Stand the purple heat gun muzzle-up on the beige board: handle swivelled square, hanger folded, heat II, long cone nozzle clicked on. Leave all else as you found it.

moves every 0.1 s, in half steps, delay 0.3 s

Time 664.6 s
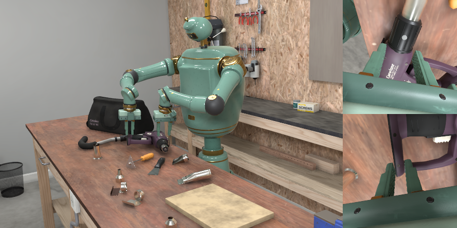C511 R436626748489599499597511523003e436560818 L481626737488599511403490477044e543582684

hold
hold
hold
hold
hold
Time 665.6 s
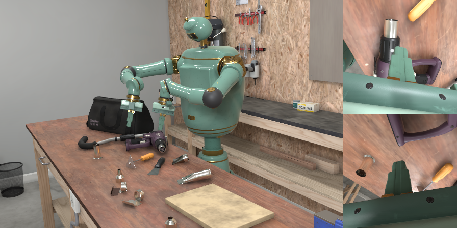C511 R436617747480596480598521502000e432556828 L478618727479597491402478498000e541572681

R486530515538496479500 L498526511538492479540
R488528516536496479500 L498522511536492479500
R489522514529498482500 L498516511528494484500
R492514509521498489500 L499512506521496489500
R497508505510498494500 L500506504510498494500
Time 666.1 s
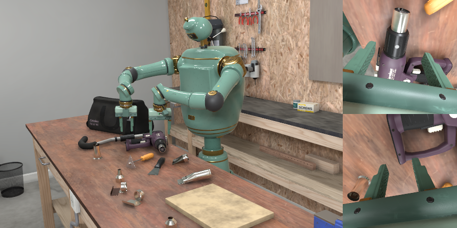C511 R433624750497600509600502508042e436556818 L477624729495598519401497488080e542576682

R501502503
L502498501500500500500
hold
hold
L500500500
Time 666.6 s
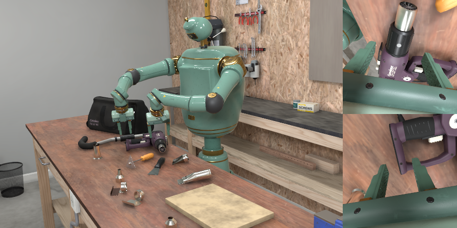C511 R431627752504598521599493510042e439558810 L477626730502595531401506486080e542579683

R502502501 L499504502
R501518503 L499518509
R501538503502502501500 L501536514499500502500
R502554504 L500550519
R501564505 L499556521
R502564508 L499558521
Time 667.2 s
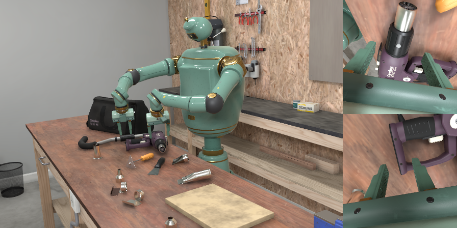C511 R431628752504598521599494509042e440559810 L476628731502595531401506486080e542580684

R504558509 L502554520
R504546509 L502544515
R502534508 L502536513
R500518504 L500520507
R501506503 L501506503
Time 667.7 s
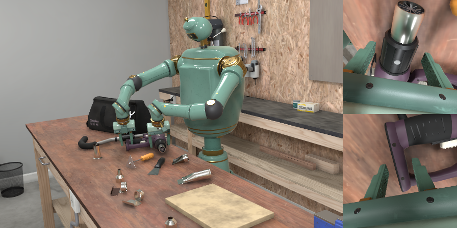C511 R432644753504597522599494509042e442568809 L476642736501595531401506486080e542588689

hold
R502498501500500500460 L502500501500500500460
R500498500500500500460 L502500501500500500460
R500500500500500500473 L500498500500500500460
L500498500499500502490e503506502
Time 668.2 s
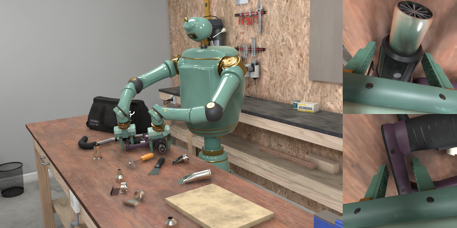C511 R432649755504598522599494509042e443571809 L476647737501595531401506486080e542591691

L500498500501500503490
L500498500501500503490
hold
R502500497500498500500
R504500493500494500500
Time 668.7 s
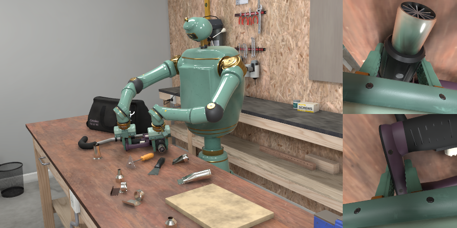C511 R432649754504598522599494509018e443571809 L477647737501595531401506486053e542592691

R505500491500490500500
R506500490500490500500 L499498502499502502500
R504500493500492500500
hold
hold
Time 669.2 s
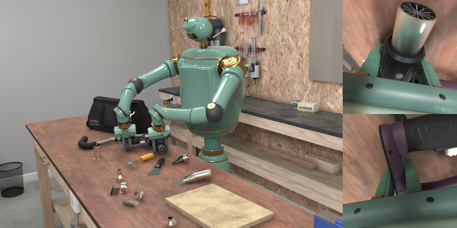C511 R432649753503598522599494512018e444571809 L477647737501595531401506486053e542592691

R502472501497502501500 L498472499498504503500
R502440501492504505500 L497442493494508506500
R501406498485510510500 L494412483484512511500
R505390496476518513500 L491398469474520517500
R507396488465526519500 L485402451463528522500
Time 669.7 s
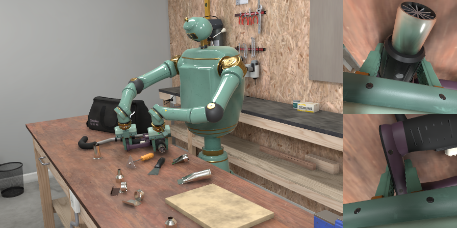C511 R433647753502598521599495514018e443571809 L477646737501595530401505486053e542591690

R510412483458532524500 L480416439456534527500
R512424479453534523500 L476422435452536530500
R515428479452534525500 L475420436451536531500
R517436480452534525500 L472420441450536533500e512474484
R520444479452534525500 L473422444450536533500e514484488
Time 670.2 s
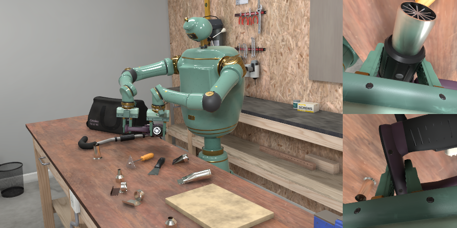C511 R433624750487599494599513493018e433557824 L474623726489599504401489507053e539576683

R521452477452534525500 L472424449450536533500
R520460475452534525500 L472426453452536534500
R521470473452534525500 L471430459452538534500
R521478473452534525500 L474432466452538534500
R521482473451534527500 L477434472452538534500
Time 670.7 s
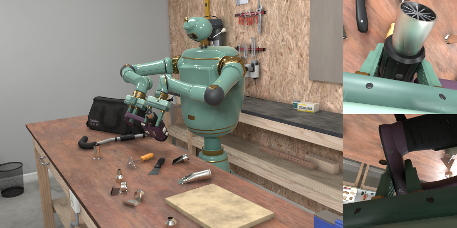C511 R436608745454581462584526453018e432554831 L467605710459586470415477547053e543569679

R522486471453534528500e533560438 L478434478453536535500
R519488472457532525500e540568440 L481440484457534533500
R516488473461528523500e547580453 L486446492465530528500
R513490478470520519500e546580469 L491458499473524521500
R510492483480514514500e539564481 L495468504483518518500
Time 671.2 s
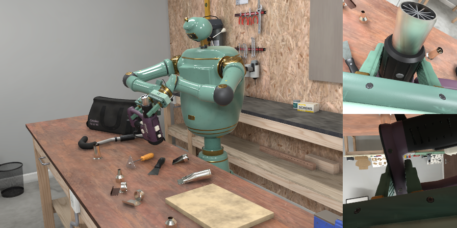C511 R440603739424545453558514420018e437566820 L461589699428554456442488581053e553569674

R508494491490508508500 L498480508491510511500
hold
R502496497 L498494511
hold
hold
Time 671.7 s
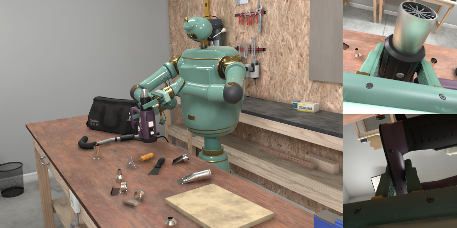C511 R443601735412523459542500409018e446583813 L459580695414531460459501591053e562566671

hold
hold
hold
hold
hold
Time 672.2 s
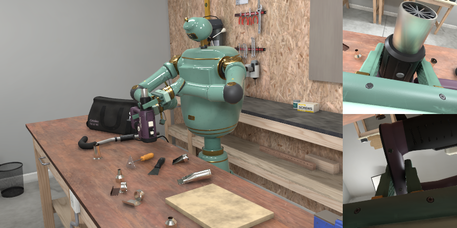C511 R442601735412523459542500409018e446583813 L458580695414531460459502591053e562566671

hold
hold
B498501500
B493504500
B486508500
